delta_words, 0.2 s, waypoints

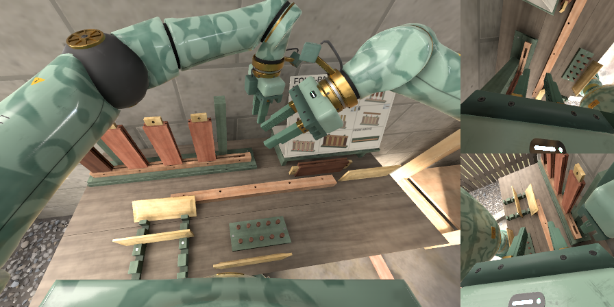R 84 241 247, -70 71 -1, 0 0 100, 43. L 82 287 371, 0 100 1, 26 1 -97, 30. Base. Head 0 51. Camera 600, 0 78 62, 100 0 0

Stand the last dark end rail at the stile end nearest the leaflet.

R right 0 L right 0 B506447481 E499499
